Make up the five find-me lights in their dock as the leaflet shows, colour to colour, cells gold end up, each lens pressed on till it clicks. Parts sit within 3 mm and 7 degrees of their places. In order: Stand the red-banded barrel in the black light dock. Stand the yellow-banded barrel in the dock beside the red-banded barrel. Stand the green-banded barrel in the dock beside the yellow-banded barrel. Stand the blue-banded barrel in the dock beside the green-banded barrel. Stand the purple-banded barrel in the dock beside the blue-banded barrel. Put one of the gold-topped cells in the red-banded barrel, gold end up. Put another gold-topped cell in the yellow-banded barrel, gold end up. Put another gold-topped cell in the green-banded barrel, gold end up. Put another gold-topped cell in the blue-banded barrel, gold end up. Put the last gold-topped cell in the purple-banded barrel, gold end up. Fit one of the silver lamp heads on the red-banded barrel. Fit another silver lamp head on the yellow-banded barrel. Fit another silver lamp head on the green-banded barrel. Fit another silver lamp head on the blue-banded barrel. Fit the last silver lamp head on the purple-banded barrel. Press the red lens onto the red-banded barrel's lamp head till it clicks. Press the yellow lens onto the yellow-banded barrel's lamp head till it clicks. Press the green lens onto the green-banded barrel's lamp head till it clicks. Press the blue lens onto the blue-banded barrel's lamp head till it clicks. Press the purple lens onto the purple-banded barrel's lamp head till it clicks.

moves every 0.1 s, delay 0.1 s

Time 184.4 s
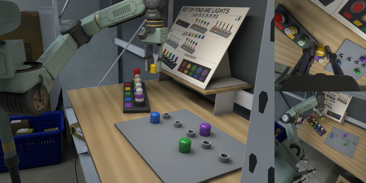C519 R513556493501600499577499437030e434528518

R471496549
R472497548
R476502541
R482512530
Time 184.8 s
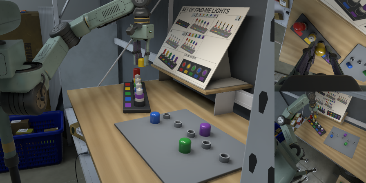C519 R500555515500600499577499437030e418532524

R491517516e487507505
R497515506
R500508501
R500505500
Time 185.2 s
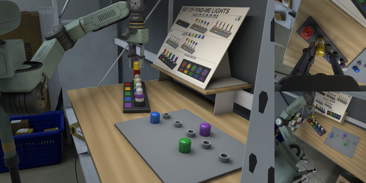C519 R498561519500600500577500437030e415535525

R500503500
R500502500
hold
hold
hold
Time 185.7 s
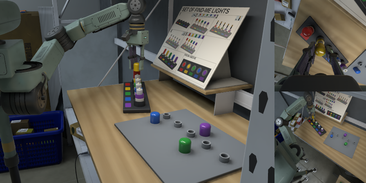C519 R498562519500600500577500437030e414535526

R500506499
R500512499
R500516499
R500515500
R500515500
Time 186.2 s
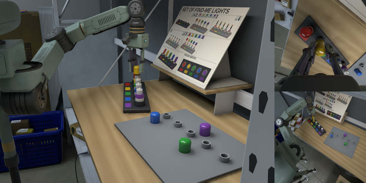C519 R498567519500600500577500437030e413538527

R500513500
R500511500
R500508500
hold
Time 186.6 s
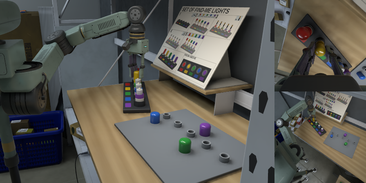C519 R498571519500600500577500437030e413540528

R500504500
hold
hold
R500500500500500500500
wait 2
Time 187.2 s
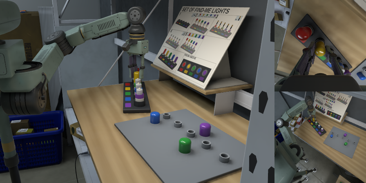C519 R498571519501600500577499437030e413540528

hold
R500501500500500500515
R500501500500500500513
hold
hold
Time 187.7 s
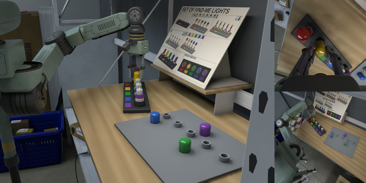C519 R498572519501600500577499437041e412541528

hold
hold
R500496500
R500489500500500501500
R501480497
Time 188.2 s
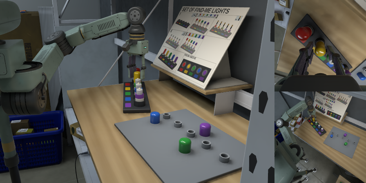C519 R498571519501600500577499437043e412540528

R503470489
R506468476
R510479460500501500500
R514493448
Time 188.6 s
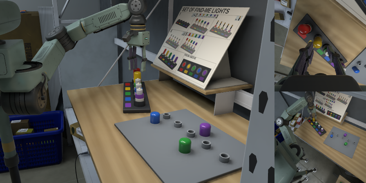C519 R499561514500600500578500437043e416534525

R516500443500502500500
R516501441e525487489
R514502443
R514502443500501500500
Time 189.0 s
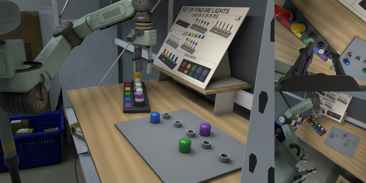C519 R505559489500600501576501435043e428528520

R515501442
R516501442
R515501444499501500500e538500483
R515502443e541504481
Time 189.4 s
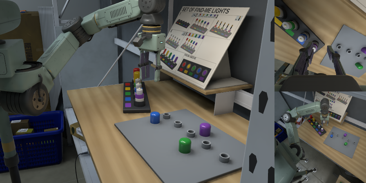C519 R511560465499600501575501434043e442525513

R515502442499501499500
R516501441499501499500e539499472
R515500441e543505470
R515502443500501500500
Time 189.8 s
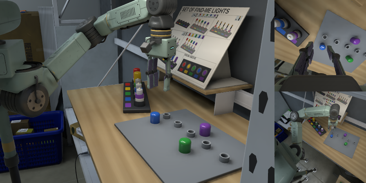C519 R518560442500600500574500433043e460526501

R515503443500502500500
R515501443
R515501442
R515503444499501499500e529503457
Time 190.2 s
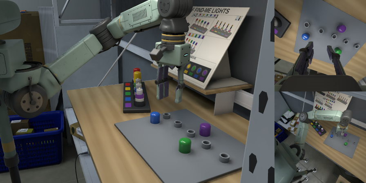C519 R523561418499600501573501432043e473525485

R514507448e530514460
R511513459e524516469
R508523472
R504527487500501499500
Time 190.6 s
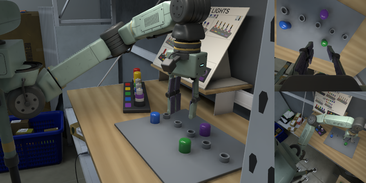C519 R528565399499600500573501431043e483530471

R501527496
R500522499
R501512501
R500505500
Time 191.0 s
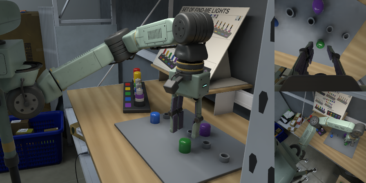C519 R529574396500600501572500431043e484534472

R500502500
hold
hold
hold
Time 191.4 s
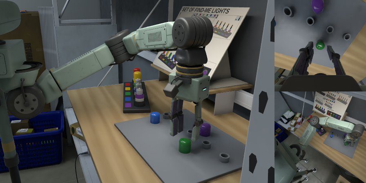C519 R529575397500600500572500431043e484534472

R500506500
R500513500
R500518500
R500518500
R500515500
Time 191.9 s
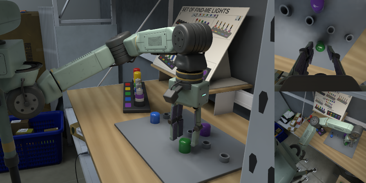C519 R529581396500600500572500431043e485537474

R500511500
R500506500
hold
hold
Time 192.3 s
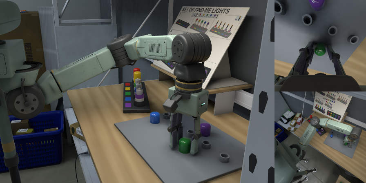C519 R529585396500600500572500431043e486538474

hold
R500500500500500500479
hold
hold
hold
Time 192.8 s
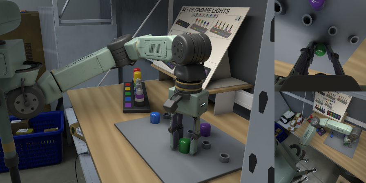C519 R529585396500600500572500431032e486538474

hold
hold
hold
hold
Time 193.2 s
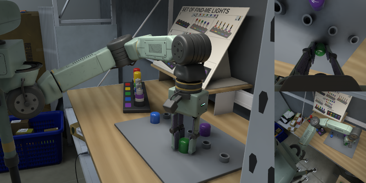C519 R529585396500600500572500431030e486538474

R500495500
R500486500
R500474500
R500463500
R499457502
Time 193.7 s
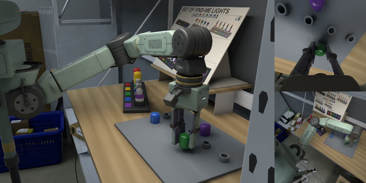C519 R529577397500600500572500431030e484534473

R497456507
R494463519
R490475535
R487487548
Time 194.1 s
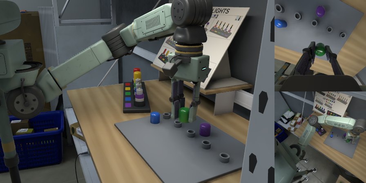C519 R527561402501600500572500431030e480528476

R484494554
R484497556
R484498556
R484498555
